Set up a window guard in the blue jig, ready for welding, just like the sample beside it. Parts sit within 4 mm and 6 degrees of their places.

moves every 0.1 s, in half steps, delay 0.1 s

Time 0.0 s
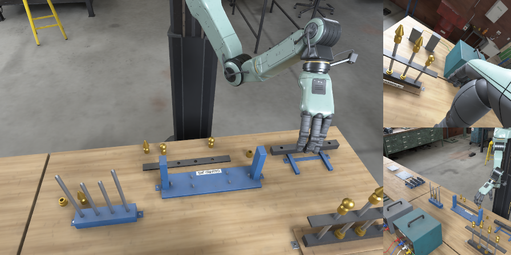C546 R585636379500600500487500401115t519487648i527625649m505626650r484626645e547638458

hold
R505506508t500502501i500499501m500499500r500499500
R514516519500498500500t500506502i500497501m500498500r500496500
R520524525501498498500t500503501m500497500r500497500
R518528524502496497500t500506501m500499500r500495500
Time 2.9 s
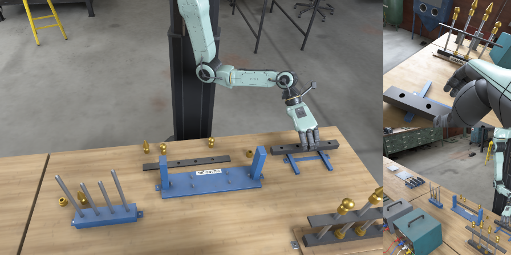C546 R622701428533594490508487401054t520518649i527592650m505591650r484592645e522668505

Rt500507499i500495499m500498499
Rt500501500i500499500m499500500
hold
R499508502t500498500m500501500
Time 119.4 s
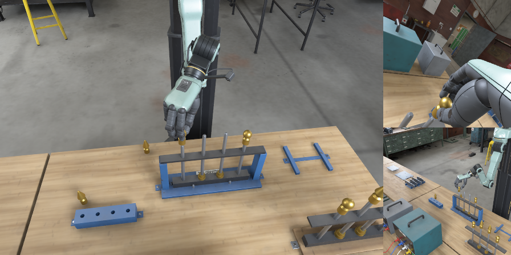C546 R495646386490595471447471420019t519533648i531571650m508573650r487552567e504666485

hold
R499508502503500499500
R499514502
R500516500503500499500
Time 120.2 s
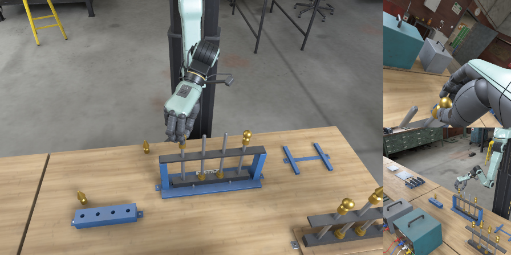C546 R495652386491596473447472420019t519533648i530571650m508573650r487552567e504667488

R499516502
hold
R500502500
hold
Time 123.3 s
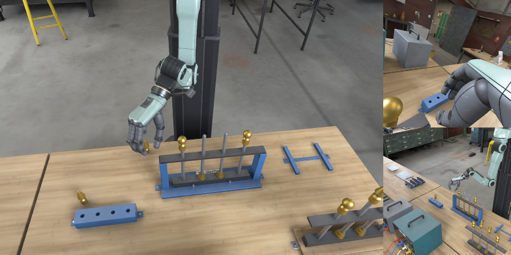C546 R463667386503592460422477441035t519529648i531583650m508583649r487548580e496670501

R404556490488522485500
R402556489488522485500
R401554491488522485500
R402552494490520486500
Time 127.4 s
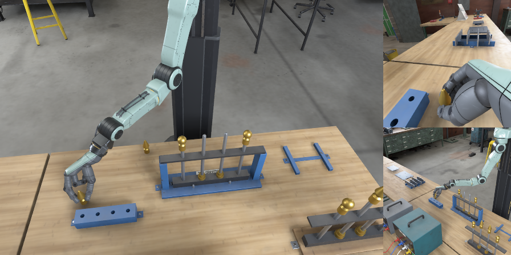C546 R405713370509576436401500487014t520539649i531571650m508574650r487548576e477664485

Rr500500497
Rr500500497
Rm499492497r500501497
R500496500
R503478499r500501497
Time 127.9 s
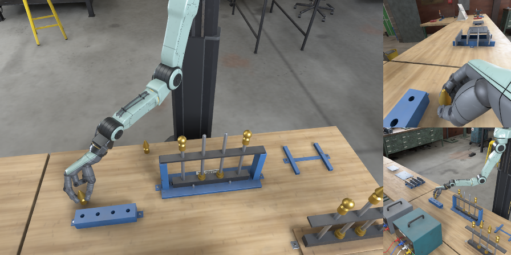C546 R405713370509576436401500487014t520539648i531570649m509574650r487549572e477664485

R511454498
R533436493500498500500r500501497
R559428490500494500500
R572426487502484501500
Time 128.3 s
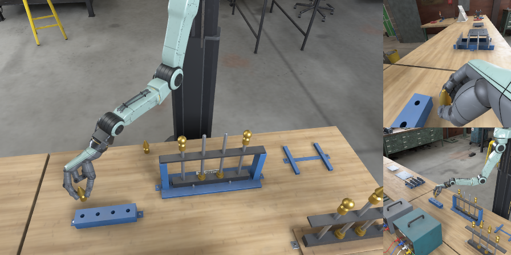C546 R408704369509576436401500486013t520539648i531570649m508574650r487550569e479664486

R574426486502474501500r500502499
R574426486500470500500
R576426485501472498500
R576426485503474499500
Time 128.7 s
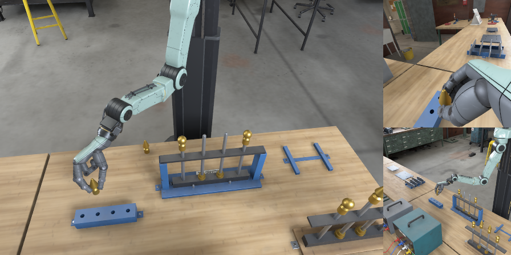C546 R427686366519577439405499468013t520539648i531570649m508574650r487552567e483665487

R577426483503476499500
R578428486500478500500
R580428487500478500500
R581430493503476499500
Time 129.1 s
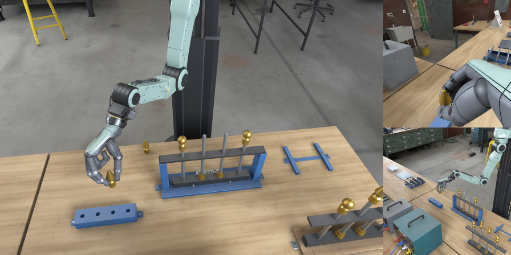C546 R444670363529578444412499453013t520539648i531570649m508574650r487552567e485664483

R584432495501476498500
R587436499501476498500
R586438503503474499500
R587442509502476501500
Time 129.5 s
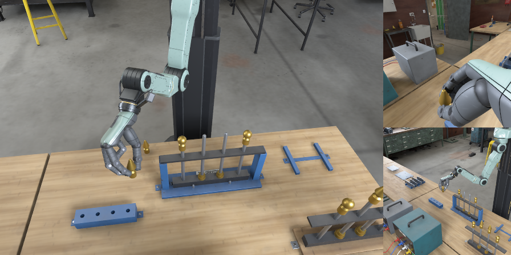C546 R463656363538579451421500439013t520539648i531570649m508574650r487552567e486663478

R590446515500478500500
R593450522501478498500
R593454526503478499500
R593462533503478499500
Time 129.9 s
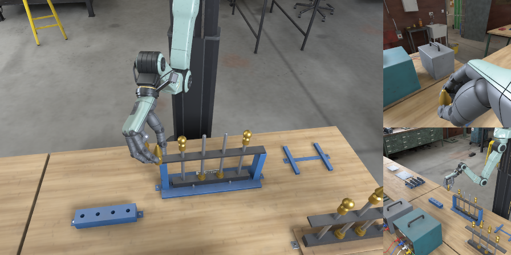C546 R483645367544580459432500427013t520539648i531570649m508574650r487552567e490662475

R592468538501478498500
R592474545501478498500
R592478550503476499500
R592484550503474499500
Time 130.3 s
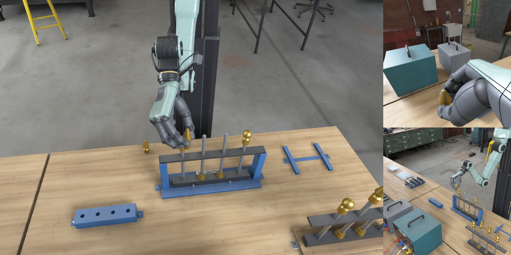C546 R501639375549580466442500418013t520539648i531570649m508574650r487552567e494662476

R592488550503472499500
R588496547503474499500
R579504544503480499500
R554518530501486498500
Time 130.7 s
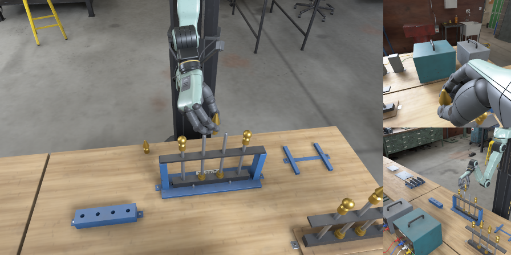C546 R521636387554581476459501409013t520539648i531570649m508574650r487552567e499663478

R528524516501490498500t499512496i499496499
R508518505
R500506500
hold
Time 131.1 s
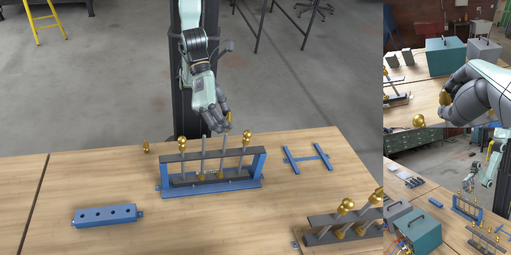C546 R529640391556581481465502406014t519539648i531570650m508574650r487552567e501665483

hold
R500504500503500499500
R501510498507500497500
R499512497
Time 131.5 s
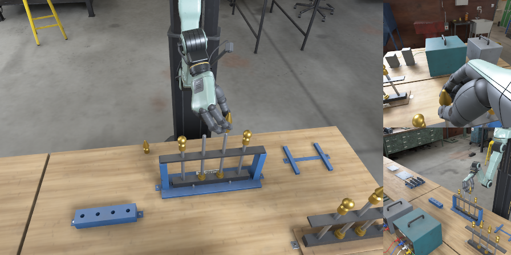C546 R529641391556581483465504406014t519539648i530570650m508574650r487552567e501665482

R498512499504500498500t501513497m500491496
R500516500
R500518500500500500500
R501518503
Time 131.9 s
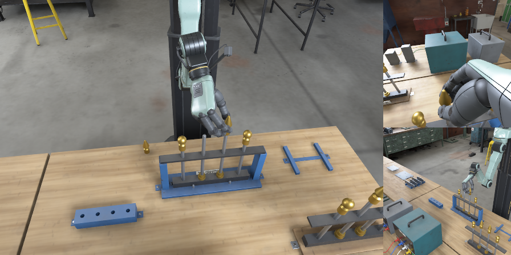C546 R529644391558580485466507406014t519539648i530570650m508573650r487552567e501666483

R501516503
R500510500
R500504500
hold
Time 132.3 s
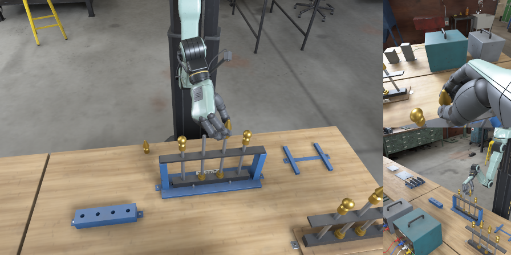C546 R529648391558580485466507406014t519539649i530570650m509573650r487552567e501667487

hold
Rt500506498i500498499m499496498
Rt499500500i500499500m500499500
Rt500499500i500501500m500501500
hold
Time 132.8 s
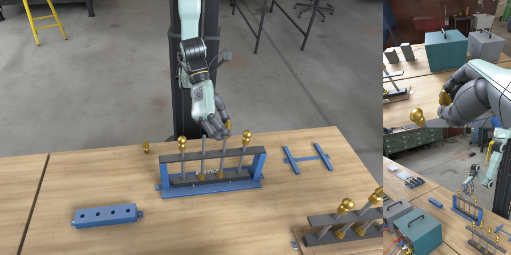C546 R529648391558580485466507406015t519538649i531570650m508574650r487552567e501667487

Rt500499500i500502500m500501500
Rm500501500
Rt500495500i500505500m500505500r500500501
Rt500491500i500510500m500508500r500498505
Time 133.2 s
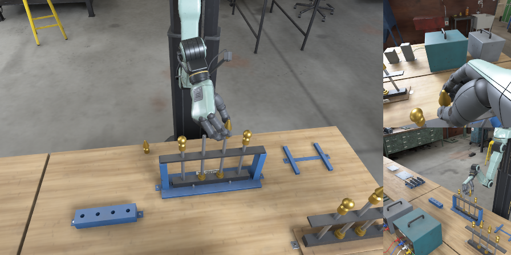C546 R529648391558580484466507406018t519536649i531573650m508576650r487552567e501667487

Rt500493500i500510500r500499506
Rr500499506
Rr500499506
Rr500498505
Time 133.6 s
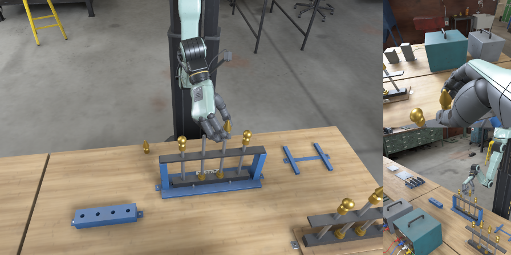C546 R529648391558580484466507406034t519529649i531582650m508583650r487551573e501667487

Rr500498505
hold
hold
hold
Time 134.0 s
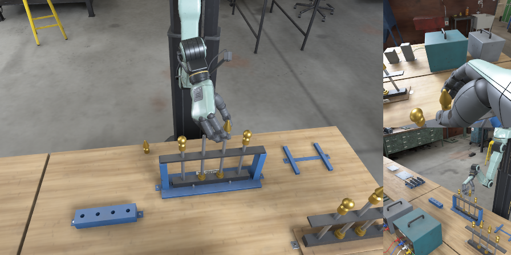C546 R529648391558580485466507406035t519529649i531583650m508583650r487548579e501667487

hold
hold
hold
R478488505
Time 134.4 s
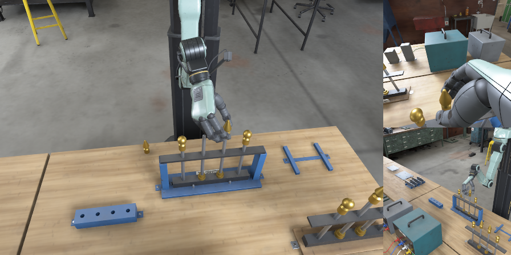C546 R529648391558580485466507406035t519529649i531583650m508583650r487548579e501667487

R454476513
R431470522497502501500
R414474530496504500500
R406492539493504500500
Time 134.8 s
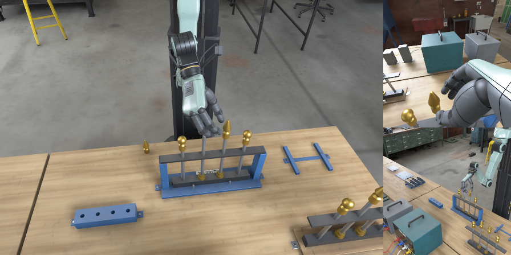C546 R520643394557580483465506407035t519529649i531583650m508583650r487548580e497666486

R404516545492506502500
R409536549490508501500
R415548547490508501500i500501500
R421558549492506502500
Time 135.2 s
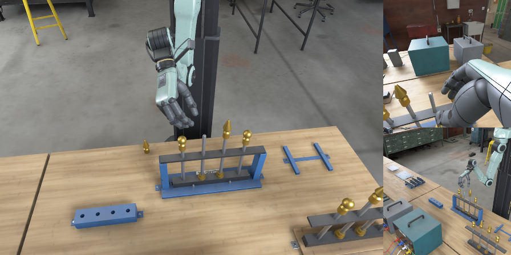C546 R499646403556579475461499408035t519529649i531583650m508583650r487548580e493669498

R424564548493506500500
R425568547493508500500
R428570546492508502500t500499500m500501499
R428572546493508500500
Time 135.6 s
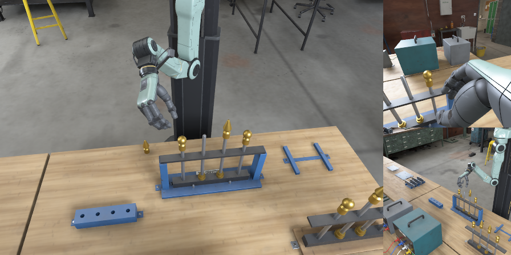C546 R481659413555577467456493410036t519529649i531584650m508583650r487548580e499672517

R429574544496508500500m500501500
R431576541501508498500
R434580540505508496500
R436582537508510495500
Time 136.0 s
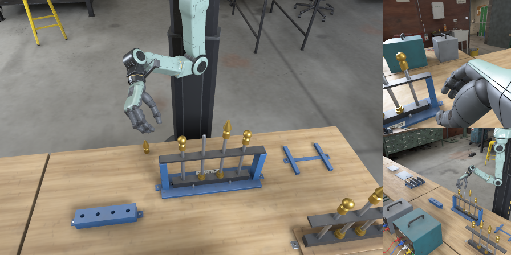C546 R465675423554575461451490413037t519528649i531584650m509585650r487548580e507671524

R437582535508512495500
R441582533508512495500
R448578529508510495500
R471562515507506497500
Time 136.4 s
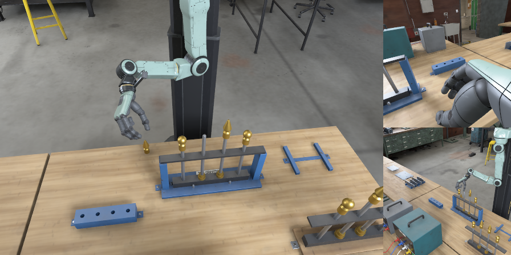C546 R451693431554574460444497417037t519528649i531584650m509585650r487548580e508671522

R491544503
R501522498
R503506499
hold
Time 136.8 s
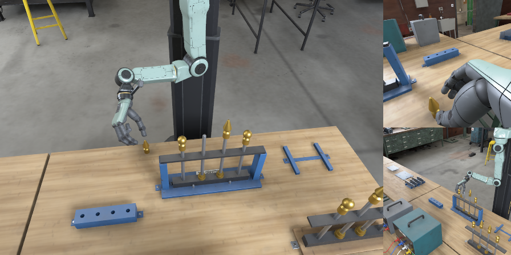C546 R448703433555574461442500419037t519528649i531584650m509585650r487548580e507671522

hold
R510514492
R521528482502502501500
R526534481
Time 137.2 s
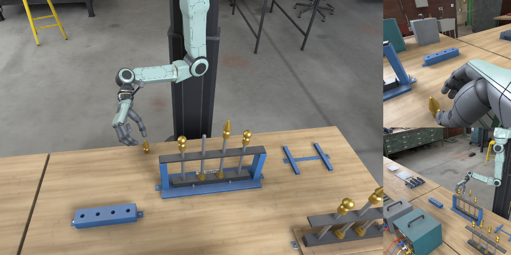C546 R449706432554574461441500419037t519528649i531584650m509585650r487548580e508671523

R525532483t500503500i500499500m500498500
R519526486t501502500i499500500m500499500
R511518490t501506499i500498500m500497499r500500499
R505508496t500501500i500499500m500498500r500500501
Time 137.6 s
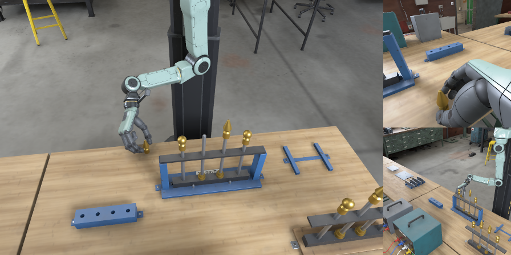C546 R454712428554575461441500419035t519530649i531584650m508583650r487548580e510671524

Rt500501500i501500500m500499500r500500501
Rt500504499i500498499m500498499r500500499
Rt500501500i500499500m500499500r500500499
Rt500503500i500496500m500495500r500500499
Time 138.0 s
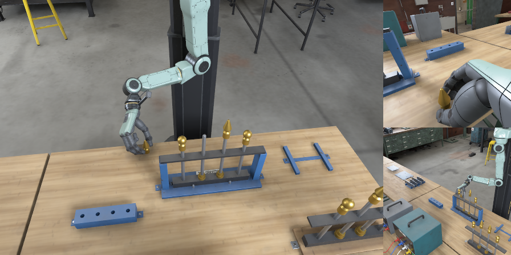C546 R454713428554575461441500419028t520534648i531582649m508581649r487548579e510671525

Rt500502501m500496501r500500501
Rt500503500i500496500m500495500
Rt500504500i500496500m500495500
Rt500504500i500496500m500495500
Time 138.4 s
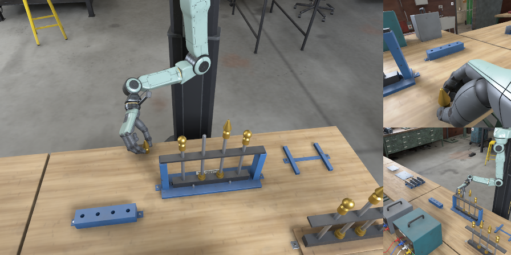C546 R454713428554575461441500419022t520536649i531578650m508576650r487548580e510671525

Rt500501500i500496500m500495500
Rt500499500i500496500m499500500
Ri500496500
Ri500496500m500501499
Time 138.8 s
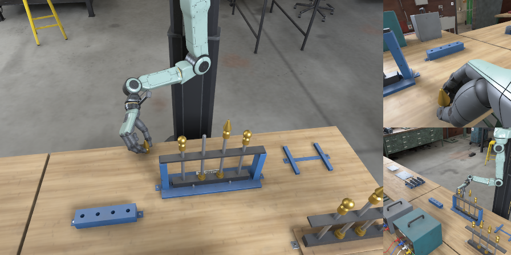C546 R454713428554575461441500419019t520535649i531573650m508574650r487548580e510671525

Rt500502499i499500500m500498499
Rt500507498i499499499m500496499r500500499
Rt500512497i499497499m500494498r500500496
Rt500513497i500495498m500494498
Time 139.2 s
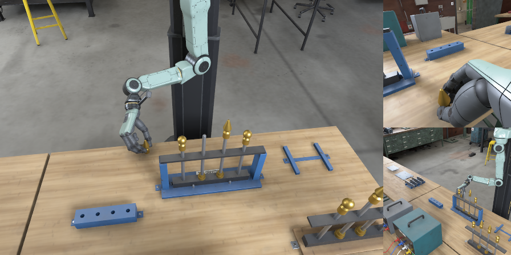C546 R454713428554575461441500419016t520537648i530572650m508573650r487548579e510671525

Rr500500496
Rm500493497r500500497
Rr500500497
Rr500500497
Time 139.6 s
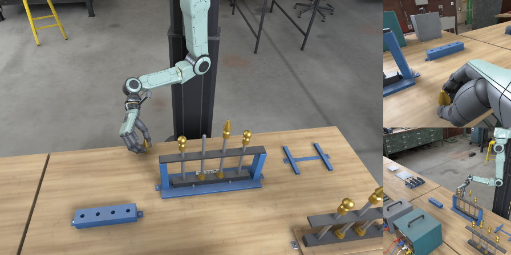C546 R454712428554575461441500419013t520539648i531570649m509573650r487548574e510671525

Rm499493497r500501497
R500498500
R500478500r500501497
R504454498
